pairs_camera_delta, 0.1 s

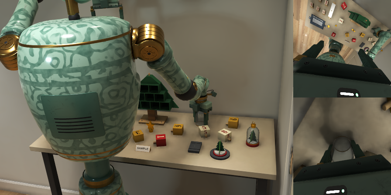R 280 124 1709, 8 91 40, 67 25 -70, 54. L -170 -330 1487, 8 91 40, 100 -6 -8, 110. Base. Camera 1633, -8 -91 -40

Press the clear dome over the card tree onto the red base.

R: position x=+0 y=-4 z=-2 rotation rx=+0.0 ry=-0.2 rz=-0.1 grip=-3 | L: position x=+0 y=+0 z=+0 | base forward=+0 left=+0 turn_left=+0.0
